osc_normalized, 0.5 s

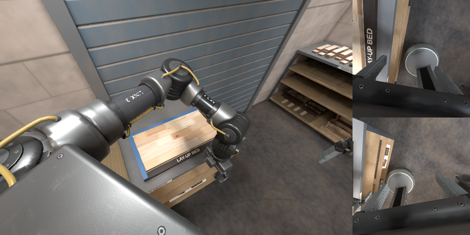R 505 -330 339, 0 0 -100, 0 -100 0, 110. L 414 10 133, 0 0 -100, -54 -84 0, 110. Base. Head 29 49. Camera 119 37 750, 58 32 -75, 48 -88 0

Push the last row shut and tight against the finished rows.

[0.000, 0.000, 0.000, 0.000, 0.000, 0.000, -1.00, -0.085, -0.215, 0.105, 0.000, 0.000, 0.000, -1.00, 0.000, 0.000, 0.000, 0.000, 0.000]
